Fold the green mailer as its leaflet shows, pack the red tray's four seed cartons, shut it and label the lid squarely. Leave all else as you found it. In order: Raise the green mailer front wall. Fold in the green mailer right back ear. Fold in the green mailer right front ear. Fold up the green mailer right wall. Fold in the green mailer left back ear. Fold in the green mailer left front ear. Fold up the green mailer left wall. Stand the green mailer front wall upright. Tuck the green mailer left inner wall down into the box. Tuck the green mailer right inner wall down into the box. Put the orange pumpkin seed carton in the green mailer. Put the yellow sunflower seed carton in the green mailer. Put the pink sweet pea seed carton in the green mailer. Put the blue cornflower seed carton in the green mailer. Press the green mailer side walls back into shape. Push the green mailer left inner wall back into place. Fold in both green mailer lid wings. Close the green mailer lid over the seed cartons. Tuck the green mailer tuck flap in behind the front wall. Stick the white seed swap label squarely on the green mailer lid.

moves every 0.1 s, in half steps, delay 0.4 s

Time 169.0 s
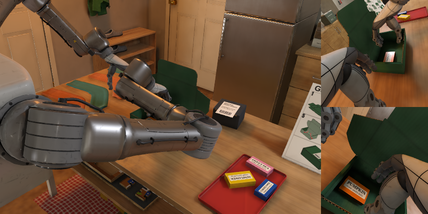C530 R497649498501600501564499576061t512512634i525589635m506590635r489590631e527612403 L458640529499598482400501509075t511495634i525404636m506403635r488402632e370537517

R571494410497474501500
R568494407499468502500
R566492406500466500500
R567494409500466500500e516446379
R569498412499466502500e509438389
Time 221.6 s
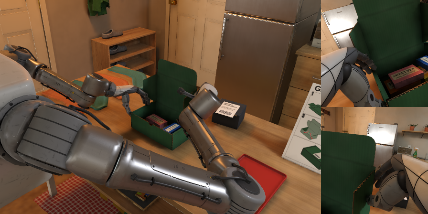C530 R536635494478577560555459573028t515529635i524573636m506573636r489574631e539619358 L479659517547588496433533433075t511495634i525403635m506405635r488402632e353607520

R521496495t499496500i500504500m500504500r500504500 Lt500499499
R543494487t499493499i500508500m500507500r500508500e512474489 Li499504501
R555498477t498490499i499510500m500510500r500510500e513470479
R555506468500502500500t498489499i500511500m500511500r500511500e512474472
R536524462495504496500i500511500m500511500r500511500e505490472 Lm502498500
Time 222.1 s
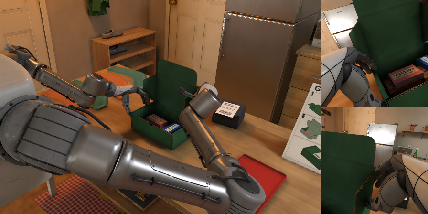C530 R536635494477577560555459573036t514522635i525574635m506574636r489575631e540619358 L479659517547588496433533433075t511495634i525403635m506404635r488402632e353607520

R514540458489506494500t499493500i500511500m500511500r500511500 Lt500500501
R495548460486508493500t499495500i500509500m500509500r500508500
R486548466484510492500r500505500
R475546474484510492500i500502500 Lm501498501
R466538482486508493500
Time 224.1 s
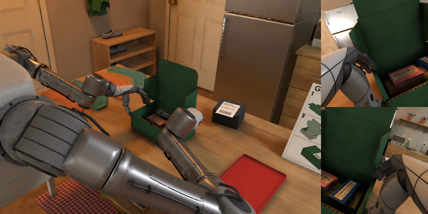C530 R526657480491589545561469573075t511505634i524596635m506597636r489597631e535628352 L479659517547588496433533433075t511495634i525404635m507403635r488402632e353607520

Rm499496501 L442466527498504495500i501498501
L433472536496506492500t500499500i501498500m500501501e423468490
Rm498495502 L434476539497506490500i501498500m499501501e424470487
Ri501501500 L457484525m499501500e453482490
Ri500497501m500501500
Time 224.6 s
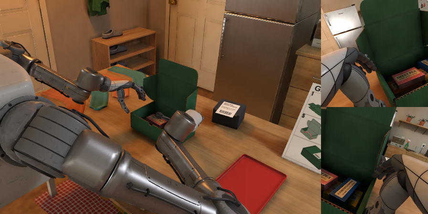C530 R526658479492588547560467572076t511505634i525595635m507599634r489597631e534631351 L474653518547588496433533433075t511495634i524406635m508402635r488402632e348603520

hold
Ri499496501 L503500499
Ri498496501
Ri498495501
Ri498495500 L500500500
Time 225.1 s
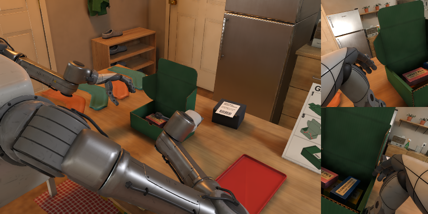C530 R525659480492588547560467573076t511505634i526600635m506596636r489597631e533631351 L462648525552585492433535435075t511495634i525403636m507403635r488402632e333597518

Ri498494500 L501500503
hold
Ri498493500
hold
hold
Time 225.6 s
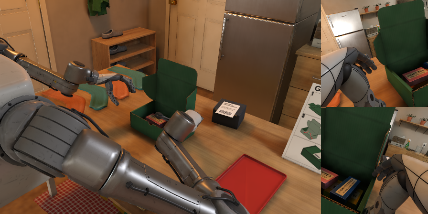C530 R525659480492588547560467573077t511505634i526599635m506597635r489597631e533631351 L462649525552585492433535435075t511495634i525403636m507403635r488402632e333597518

Ri498492501 L509490511499502497500t500497500i500503500m500504500r500503500
L519482525498502495500t501494500i500506500m500507500r500506500
Ri498491501 L524478534498502495500t502491500i500509500m500510500r500509500
L524478534498502495500t502489500i500511500m500511500r500510500
Rt500501500i498490500 L525478532498502495500t502489500i500511500m500511500r500511500
L523478531498502493500t502490500i500511500m500511500r500511500
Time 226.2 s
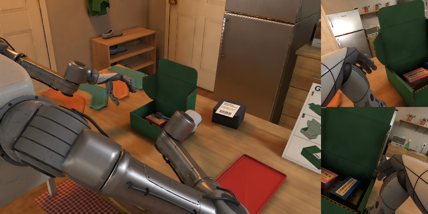C530 R525659480492588547560467573077t511505634i525599635m506597635r489597631e533631351 L463648526552585492433535435074t511494634i525404636m507404635r488403632e333597518

L525478532500502494500t501491500m500505500r500511500
Ri498490501 L527480533499502496500t501497500i500506500m500505500r500506499
Ri498489501 L531478532498502495500t500498500i500504500m500504500r500504499
L534478529498502493500t500497500m500503500
L539480528498502493500t500495499i500504499m500501500r500501500
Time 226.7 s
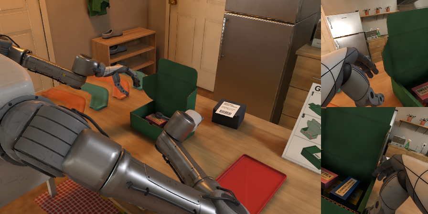C530 R525659480492588547560467573077t511505634i525598635m506597635r489597631e533631351 L470642535556582488433537436043t514479634i525420636m507420635r488418632e338596520

R501510498i498488500 L541480527498502495500t500500501i500501500
L545482524498502495500t500499500
L547482518500502494500
L548486502t500499500i500499500
Ri499488500 L544490483501500498500e541498504
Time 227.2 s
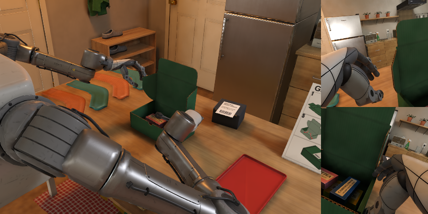C530 R525659480492588547560467573076t511505634i525598636m506597635r489597631e533631351 L478637543560579485433539437030t515473634i525427635m507426635r488426631e345595522

L530496468e529502502
L514500458
Ri498488500 L503502454
L501502454
L506504458
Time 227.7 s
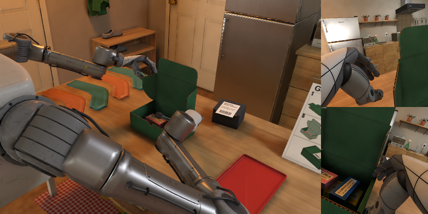C530 R525659480492588547560467573076t511505634i525598635m506597635r489597631e533631351 L491634546562576483433541438030t515472634i525426635m507426635r488426631e357595523

Ri498487500 L511504463
L508502475
L505502487t500502500
L502500494t500503500
hold
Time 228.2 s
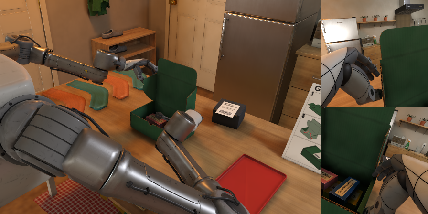C530 R525659480492588547560467573076t511505634i525597635m506597635r489597631e533631351 L493634535563576484434541437029t515471634i525426635m507426635r488426631e357598523

Rt500499500 L499500496
Ri498486500 L491500484
L481498475
L478498473
Rt500501500 L479500474
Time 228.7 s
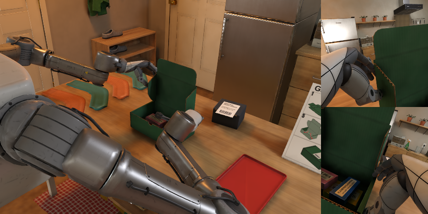C530 R525659480492588547560467573076t511505634i525597635m506597635r489597631e533631351 L494635533562576484434541438030t515472634i525426635m507426635r488426631e358599522

L481504475i500502499
L481504475t500499500i500503499
L483508475t500497500i500505499m500501500r500502500
Ri496489500 L483512475t501491499i499509499m500502500r500505500
Rt500503501i495489500 L484514478t501485497i499511498m500504499
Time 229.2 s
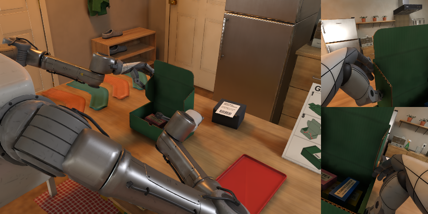C530 R525659480492588547560467573076t511504634i525596635m506597635r489597631e533631351 L490635528562576484434541437032t515474634i525424636m507426635r488426631e354600522

Rt501504501i495490500 L484516478t501485496i499512498
L486518480t500491498i499510498m500503499r500502500
L487518483t499499500i499507499m500501500r500502500e495510496
Ri498496500m500499500 L490518486501506503500t499503500i499505499
R501508498t500508500i499495500m500497500 L491514490502510505500t499504501i500503500m500499501
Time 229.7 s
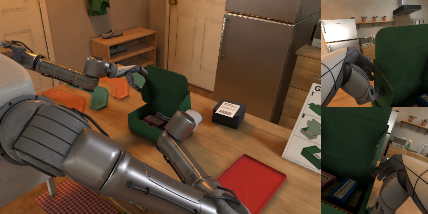C530 R525659480492588547559467574076t511503634i526595636m506597635r489597631e534630351 L485637522563576484434541437026t516468634i525424636m507428635r488430631e349603520

R508492488t500513500i499493500m500496500 L494512494504510506500t499505501
R517470481t500513500i499493500 L496510494506510506500t499504501i500502500
R526438479t500507500i500497501m500499500 L496508494504510506500t499503501
R533420484499502504500t499495500i500503500r500496500e534434493 L494504494504510506500
R532430498497506514500t498489500i500507500m500503500r499500500e532438507 L494504492506510506500t500502500i500501499m500499500
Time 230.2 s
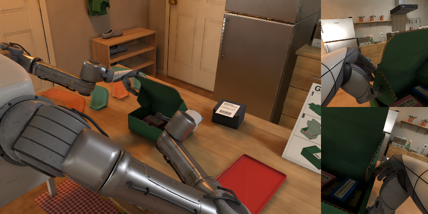C530 R525659480492588546559467574075t511505634i526596635m506596635r489597631e534630351 L482641519561577483431541440020t516465633i525427635m507429635r488432631e347604520

R527448514496512524500r500501500e522454522 L494506494508512507500
R520468522496514530500m500503500r500502500e513470530 L494510494510518508500t499503500i500498500m500498500r500493500
R515480524497516533500 L491514495512520508500
R511486523497516533500 L490514492512520508500
R511488523497516533500 L493514491514520509500
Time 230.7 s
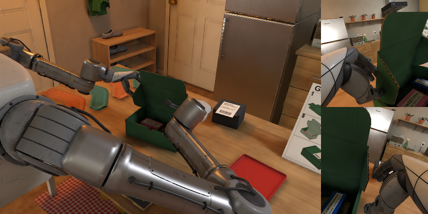C530 R532645477488588545563471572066t512511635i525593636m506594635r489595631e540618348 L481643518555581481424540448025t515470634i525428635m507428635r488433631e347599521

R511486523498514531500 L494514492514522509500
R511488523498514531500 L496514494512520508500i499501500
R511488523498516531500 L494508498508512507500
R511488523497516533500 L496502499503504503500
R509488522497516533500
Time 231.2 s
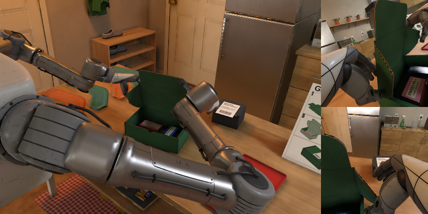C530 R536640483468583545577495563075t511505634i525596636m506597635r489597631e542613356 L479647516546587482414539467030t515472634i525425636m507427635r488426631e349592523

R511486523497516533500t500500499
R511490523496514530500 Li501502500
R510490525496514530500
R508490526498516531500t500501500
R501494528498516531500 Li500501499
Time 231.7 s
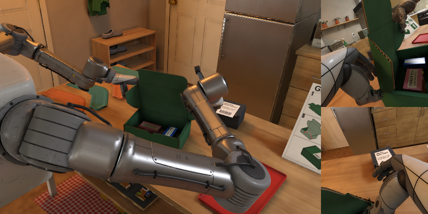C530 R538636490451572549583521552075t511505634i525596636m506597635r489597631e542612363 L478649516541590483410536477030t515473634i524425636m507426635r488426631e351587524

R481504538498512525500e488504547
R460514548498508518500 L499498497
R467512533 Li500499500
R485502512499502502500
hold
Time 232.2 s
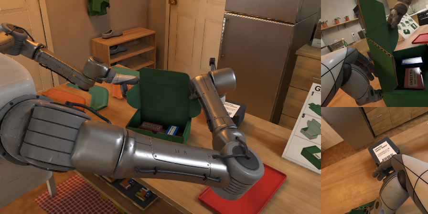C530 R540634497439557555579547540075t511505634i525596636m506597635r489597631e541612371 L478649516540590483410536477029t515473634i525427635m507426635r488426631e351587524

hold
Li500499501
hold
L499498497
R501498496 L499498496
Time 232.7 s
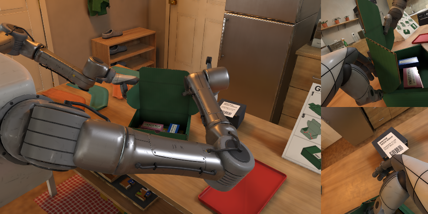C530 R534636504436552556576554536075t511505634i525596636m506597635r489597631e539613378 L478649516541590483410536477030t515473634i525427635m507426635r488426631e351587524

hold
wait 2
R496490480 L480496510t500502500i500498499m500498500r500498500
R495480465 L454492522
R504452463 L431490523i500498500
R517430474501498498500 L414490515
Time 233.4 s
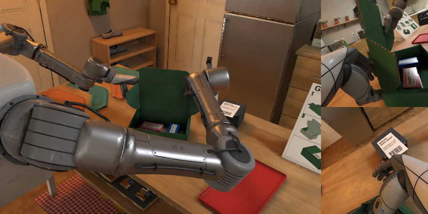C530 R534636504436552556576554536075t511505634i525596636m506597635r489597631e539613378 L478649516541590483410536477030t515473634i525426636m507426635r488426631e351587524

R543434487502494488500 L413490495503504503500
R565454497502488477500 L419492472508508507500i500501500
R573476498502484469500 L441496439513512513500
R569486496505484468500 L459498412515514518500
R557496494505484468500 L470498397517516519500
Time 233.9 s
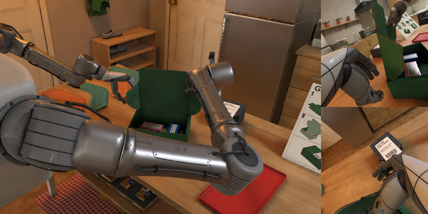C530 R536627498437553557577553537075t511505634i525596636m506597635r489597631e541609372 L465648520541590483410537477034t514475634i525424635m507425635r488424631e339585521

R544502490505486466500 L475498396519518519500e545430509
R531508485505486466500 L496500408520518522500
R525514483503486467500 L522500423520518522500
R522518484503484467500e503498484 L549504437521520524500
R519518483505484468500 L566504451521520524500
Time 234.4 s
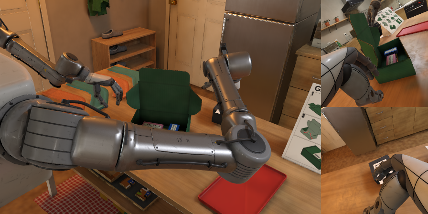C530 R553621497445567550582531548075t511505634i525596636m506597635r489597631e544601373 L450647504529595491405529490034t514475634i525425635m507425635r488424631e331572519

R519516481505484468500 L572506463519516519500
R515514482504486470500 L570506474516514516500
R506508487503492480500 L565508489511510510500
L559510501507504504500
L534506505
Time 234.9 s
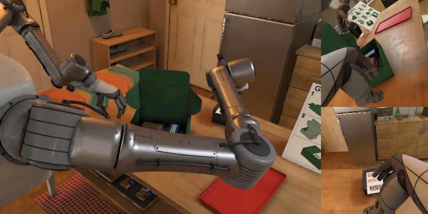C530 R561626494461580546579504561075t511505634i525596636m506597635r489597631e545601367 L456649486510599505401510510034t514475634i525425635m507425635r488424631e360555523

hold
L498498499
hold
hold
hold
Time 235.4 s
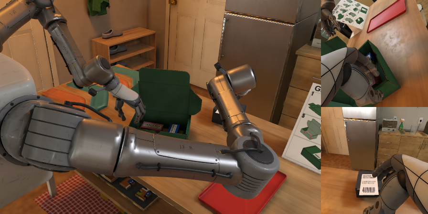C530 R564628491470584545575492566075t511505634i525596636m506597635r489597631e545603364 L472651484502599514402500517034t514475634i525425635m507425635r488424631e384550520

L496498501
hold
L496500501
hold
hold
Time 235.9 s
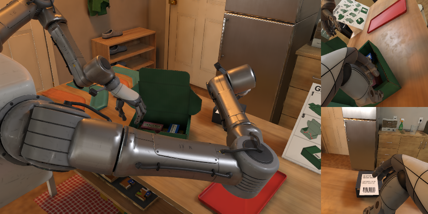C530 R564628491470584545575492566075t511505634i525596636m506597635r489597631e545603364 L472651484503599514402500517034t514475634i525425635m507425635r488424631e385550520

hold
L499524502t501497500i500504500m500504500r500503500e512516502
L500548506499502502500t501495500i500505500m500505500r500504500e515538505
L500554506i500505500m500505500r500504500e512550508
L499544502500500500500t501496500i500505500m500505500r500504500
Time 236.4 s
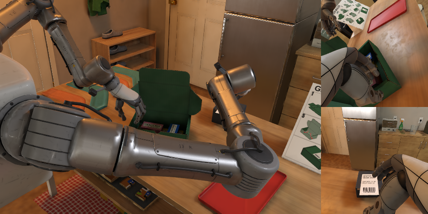C530 R564628491470584545575492566075t511505634i525596636m506597635r489597631e545603364 L472651484503599514402500517034t514475634i525425635m507425635r488424631e384550520

L498524499t501496500i500505500m500505500r500504500
L496508499i500505500m500505500r500504500
Lt501497500i500506500m500505500r500504500
Lt501497500i500506500m500505500r500504500
Lt501496500i500506500m500506500r500504500
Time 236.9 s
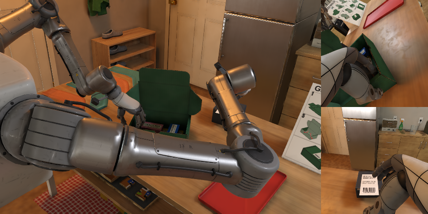C530 R564628491470584545575492566075t511505634i525596636m506597635r489597631e545603364 L472662485502599513402499518022t515469634i525431636m507431635r488429631e386558521

L497498501i500501500m500506500r500504500
L495498509500506500500t501496500m500506499r500504500
L489498519500512500500t500497499i499504499m500502499r500505500
L488498528500516500500t501486495i498511496m499504497r500508500
R494500498501498498500 L489500532500520500500t502476491i498516494m499507496r500508500
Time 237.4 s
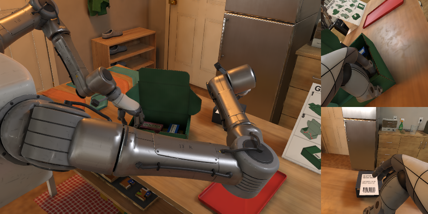C530 R564628491470584545575492566075t511505634i525596636m506597635r489597631e545603364 L472663485502599514402500518010t516465634i525438636m507438636r489435631e386560522

R479514487501496492500 L489498537500522500500t503473489i498515494m499508496r500507498
R461530472501492484500 L489498538500522500500t503473489i497515494m500508496
R450538466503490480500 L491498539500524500500t503473489
R450538466503490480500 L491498544500526500500t503473489
R452540467502490482500 L491498544500524500500t502474489
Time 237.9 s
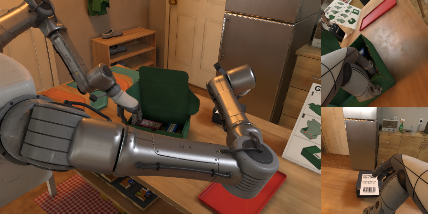C530 R563629491470584545574491566075t511505634i525596636m506597635r489597631e545603364 L470663492504599513405500531004t516462634i525442635m506441635r488442632e383558522

R450540466502488482500 L494498542500524500500t502474489i498516493m499507497r501504498
R450540468502488482500 L496498537500522500500t502474489
R450538472501490484500 L497498533500520500500t502474489
R448538480500494487500 L497498528500518500500t502474489
R446536490500496494500 L498498523500514500500t502474489
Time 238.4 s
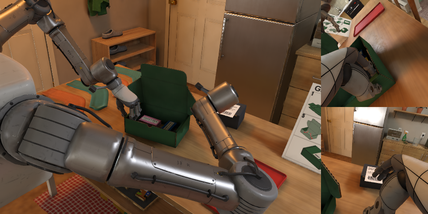C530 R553638483481587545567478571075t511505634i525596636m506597635r489597631e543612354 L469663502507599512413500550004t517462634i524441636m507442635r488443631e380555522

R447534501e483534507 L498498512500508500500t502474489
R452530505e485530512 Lt502474489
R468518502500500500500 L498498499t502474489
Lt502474489
R496498499 Lt502474489
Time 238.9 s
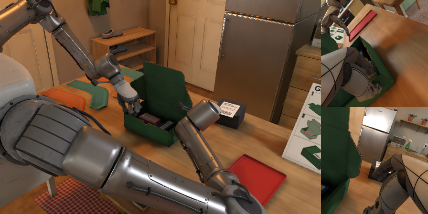C530 R539649477489589545558469575075t511505634i525596636m506597635r489597631e538623347 L468663511509599510424500564004t517462634i525441636m506442635r489443631e381555522

Lt502474489
Lt502474489
Lt502474489
L499498497t502474489
Lt502474489
Lt502474489
Lt502474489
Lt502474489m500506497
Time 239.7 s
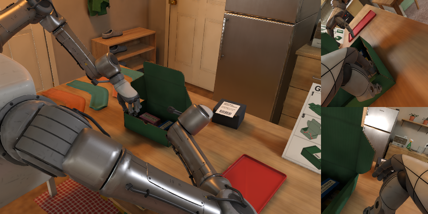C530 R534653478489589545558469576075t511505634i525596636m506597635r489597631e535627348 L468663511509599510424500565004t517462634i525441636m506442635r489443631e382555521

Lt502474489
R494498511500496500500 Lt502474489
R490500530500490500500 Lt502474489
R478502535501488498500 Lt502474489
R464502517501492498500 Lt502474489
R456500500500496500500 Lt502474489
R455500491 Lt502474489
R460506495 Lt502474489
R464512500 Lt502474489
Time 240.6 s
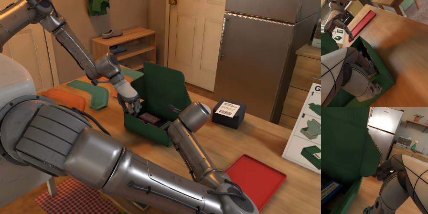C530 R532653482487589544554469578075t511505634i525596636m506597635r489597631e536627353 L468663511509599510424500565004t517462634i525441636m506442635r489443631e382555521

R474512502 Lt502474489
R485506501i502499500 Lt502474489
R494502500 Lt502474490
Ri502498500 Lt502474490
Lt502474489
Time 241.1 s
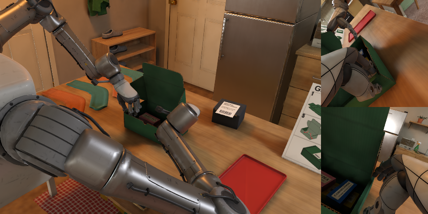C530 R522654483487589544552469579075t511505634i524597635m506597635r489597631e533632354 L468663511509599510424500565004t517462634i525441636m506442635r489443631e382555521

R496504501 Lt502474489
R493512502500502500500 Lt502474489m500505498
R493518502 Lt502474489
R496522501 Lt502474489
R498522499e497504501 Lt502474489
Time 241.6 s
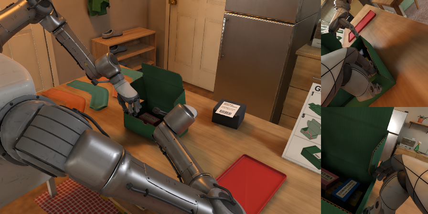C530 R520656483487589544552469579075t511505634i525597635m506597635r489597631e532633355 L468663511509599510424500565004t517462634i525442635m506442635r489443631e382555521

Ri501500500 Lt502474489i496516493
Lt502474489
Lt502474489
Lt502474489
Ri499499500 Lt501486496i500508497m500503499r500502499
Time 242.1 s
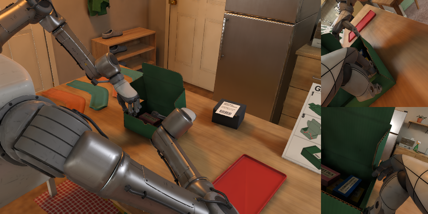C530 R519659483487589545553468579075t511505634i526597635m506597635r489597631e530636354 L468663511509599510424500565004t517462634i525441636m507442635r489443631e382555521

Rm501500500 Lt500499500i501500500m500501500r500500501
Rt500500501i498498501 Lt500501500i500499500m500499500r500499500
hold
Ri497498501 Lt500500499i499499500m500498500r500498499
Li500499500m500498500r500498500
Lt500503499i500495500m500495500r500494500
Rt500500499i497497500 Lt499507500i501490500m500490500r500491500
Lt498511500i501488500m500488500r500491500
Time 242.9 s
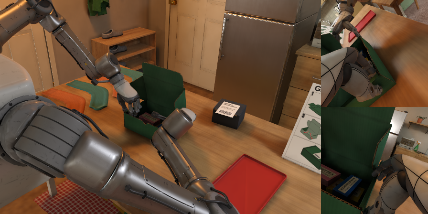C530 R519660483487588545553468579076t511505634i526597635m506597635r489597631e530635354 L468662511509599510424500565008t516464634i524440636m507441636r489442632e382555521

Lt499508501r500490500
Ri497497500 Lt500502501r500493500
Rm502500500 Lt500498500i501499500
hold
hold
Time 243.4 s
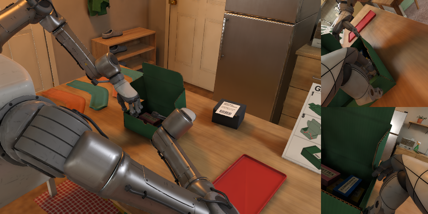C530 R519659483487588545553468579076t511505634i526597636m506597635r489597631e530636354 L468663511509599510424500565024t515471634i524431636m507431636r489433631e382555521

L499486497t500499500
Ri496496500 L497462497
L491446497500498500500
L478440501496494499500
Rm503500500 L463448508491486495500
